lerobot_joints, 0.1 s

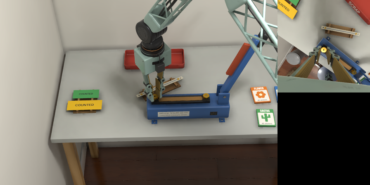R joints 46 45 102 0 34 -166, 577 -559 117, -1 0 -100, -86 -51 0, 25. Torso joints 165. Base. Camera 553 740 1486, 5 -69 -72, -100 -1 -5
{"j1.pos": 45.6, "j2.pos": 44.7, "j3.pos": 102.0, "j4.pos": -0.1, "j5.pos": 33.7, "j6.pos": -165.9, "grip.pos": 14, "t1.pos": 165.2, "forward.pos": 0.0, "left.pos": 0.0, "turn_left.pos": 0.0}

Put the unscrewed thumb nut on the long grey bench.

{"j1.pos": 45.6, "j2.pos": 44.7, "j3.pos": 102.0, "j4.pos": -0.2, "j5.pos": 33.5, "j6.pos": -165.9, "grip.pos": 12, "t1.pos": 165.2, "forward.pos": -0.1, "left.pos": -0.1, "turn_left.pos": 0.0}
